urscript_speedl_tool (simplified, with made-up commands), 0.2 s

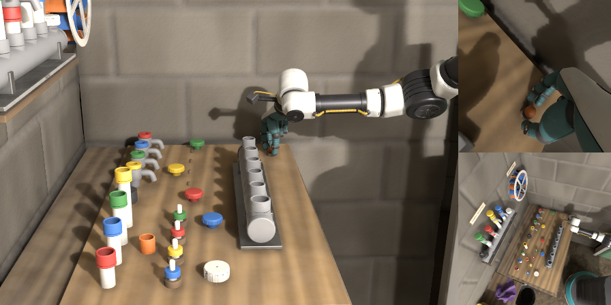R 115 518 1518, 0 100 0, -28 0 96, 31, tips 15 24 125, 23 69 125, 6 70 125, -10 40 66, -21 39 60. Base. Camera 552, 0 33 94, 100 0 0

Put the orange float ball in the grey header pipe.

speedl(in_tool([0.001, 0.001, 0.003, 0.00, 0.00, 0.00]), a=5)
rq_move(174)
set_thumb([0.000, 0.000, 0.000])
set_index([0.000, 0.000, 0.000])
set_middle([0.000, 0.000, 0.000])
set_ring([0.000, 0.000, 0.000])
set_little([0.000, 0.000, 0.000])
set_base([0.000, 0.000, 0.00])
